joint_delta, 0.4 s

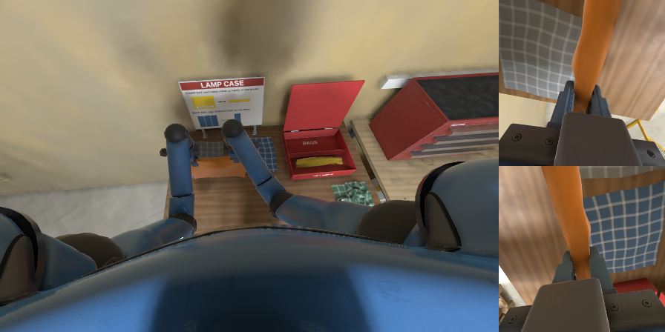R joints -30 20 94 -2 -112 -61, 496 15 225, 5 0 -100, 100 0 5, 24. L joints -1 11 107 0 -115 -90, 497 212 224, 5 0 -100, -100 0 -5, 24. Torso joints 833. Base. Head -6 63. Camera 94 -6 919, 45 -5 -89, -10 -99 0

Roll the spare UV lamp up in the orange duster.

R569482528503492432492 L426528465497507574492 B500500500
